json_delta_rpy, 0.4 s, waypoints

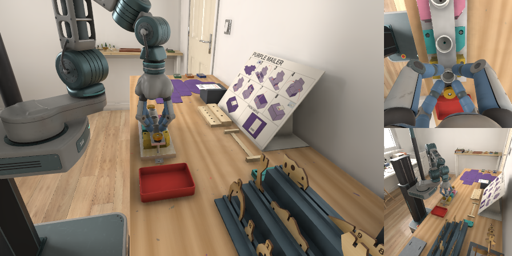R 400 -41 889, 0 0 -100, 65 -76 0, 29, tips 0 -24 157, 24 0 157, 0 24 157, -24 0 157. Base. Camera 357 -639 1186, 23 86 -46, 97 -23 5

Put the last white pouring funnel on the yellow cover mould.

{"arm": {"position": {"x": -4.0, "y": 0.0, "z": 72.6}, "rotation": {"roll": -0.4, "pitch": -0.3, "yaw": 0.4}, "grip": 0.50, "thumb": {"thumb_x": 0.0, "thumb_y": -25.6, "thumb_z": 0.1}, "index": {"index_x": 25.5, "index_y": 0.0, "index_z": 0.0}, "middle": {"middle_x": 0.0, "middle_y": 25.0, "middle_z": 0.1}, "ring": {"ring_x": -25.5, "ring_y": 0.0, "ring_z": -0.1}}, "base": {"forward": -0.1, "left": 0.0, "turn_left": 0.0}}
